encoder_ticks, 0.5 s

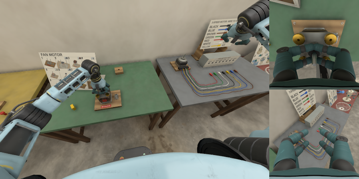R joints 102 82 -81 96 -137 86 -29, 523 -609 1239, 47 -67 -57, -82 -58 0, 28, tips 18 -22 131, 19 22 131, -19 22 131, -19 -23 131. L joints 60 27 -62 80 -118 97 -46, 533 144 925, 0 0 -100, 0 -100 0, 0, tips 19 5 109, 19 -6 109, -19 -6 108, -19 6 108. Torso joints 753. Base. Camera 128 -15 1445, 60 -10 -79, -17 -99 0
3203,2982,1132,3138,495,3025,1723,28,18,-22,131,19,22,131,-19,22,131,-19,-23,131,2728,2360,1342,2959,701,3148,1528,0,19,5,109,19,-6,109,-19,-6,108,-19,6,108,753,0,0,2048

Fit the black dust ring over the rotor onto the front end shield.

3203,2982,1132,3137,495,3025,1723,28,18,-22,131,19,22,131,-19,23,131,-19,-22,131,2727,2359,1341,2957,701,3147,1527,14,19,16,109,19,-15,110,-19,-15,109,-19,16,109,753,0,0,2048
